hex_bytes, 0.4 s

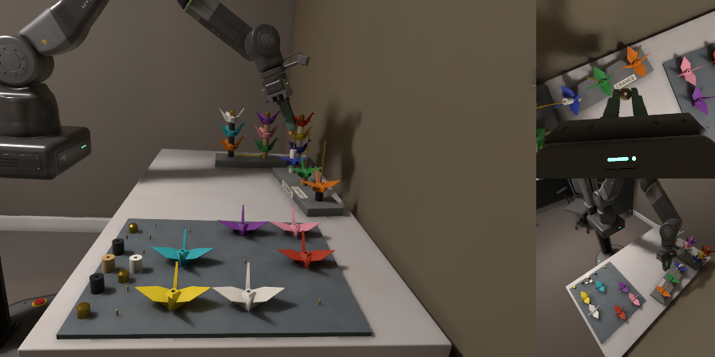R 76 167 1003, 42 91 -9, -20 0 -98, 20. Base. Camera 381, 2 31 95, 100 -7 0

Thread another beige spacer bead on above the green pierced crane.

9BB5008048D37EC64BFFF800800800
